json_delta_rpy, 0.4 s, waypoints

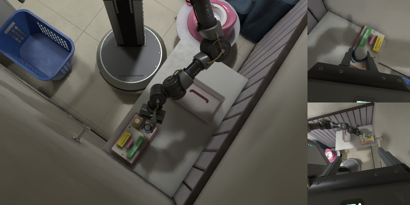R 337 -271 706, 37 60 -71, 85 -52 0, 110. L 630 128 162, 62 -24 -75, -36 -93 0, 36. Base. Camera 730 143 1445, -17 1 -99, 2 100 1

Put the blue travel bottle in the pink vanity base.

{"right": {"position": {"x": -0.2, "y": 0.2, "z": 0.2}}, "left": {"position": {"x": -0.7, "y": 0.4, "z": -53.1}, "rotation": {"roll": 0.0, "pitch": -0.1, "yaw": 0.1}, "grip": 0.24}, "base": {"forward": -0.2, "left": 0.0, "turn_left": 0.0}}
